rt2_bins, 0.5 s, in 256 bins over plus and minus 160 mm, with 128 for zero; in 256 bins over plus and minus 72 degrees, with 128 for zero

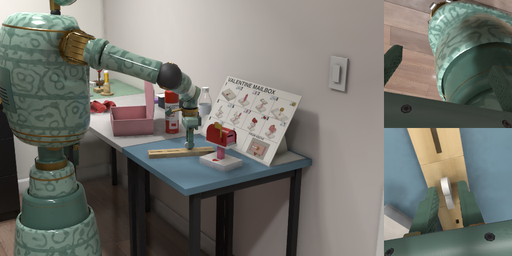R 487 -265 825, 0 1 -100, 38 92 1, 25. L 140 158 703, 0 0 -100, 0 -100 0, 110. Base. Camera -628 -1951 1484, 53 80 -28, 83 -55 0

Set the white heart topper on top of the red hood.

0 128 128 131 128 128 128 254 128 128 128 128 128 128 0 128 128 128
